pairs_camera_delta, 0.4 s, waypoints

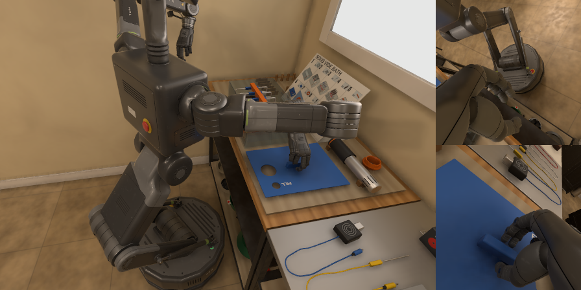R 321 74 955, -4 75 66, 21 65 -73, 32, tips 15 23 124, 24 71 125, 6 70 125, -10 40 66, -21 39 59. L -174 -464 1232, 4 60 80, 31 -76 57, 32, tips 14 -24 124, 23 -70 125, 6 -70 125, -10 -40 66, -22 -39 59. Base. Camera 719, 4 -75 -66

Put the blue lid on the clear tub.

R: position x=+0 y=+0 z=+1 rotation rx=+0.5 ry=+0.1 rz=-0.1 grip=-3 thumb thumb_x=+0 thumb_y=+2 thumb_z=+0 index index_x=+0 index_y=-3 index_z=+0 middle middle_x=+0 middle_y=-3 middle_z=+0 ring ring_x=+0 ring_y=+0 ring_z=+0 little little_x=+0 little_y=+0 little_z=+0 | L: position x=+0 y=+0 z=+0 grip=+1 thumb thumb_x=+0 thumb_y=-1 thumb_z=+0 index index_x=+0 index_y=+0 index_z=+0 middle middle_x=+0 middle_y=+1 middle_z=+0 ring ring_x=+0 ring_y=+0 ring_z=+0 little little_x=+0 little_y=+0 little_z=+0 | base forward=+0 left=+0 turn_left=+0.0
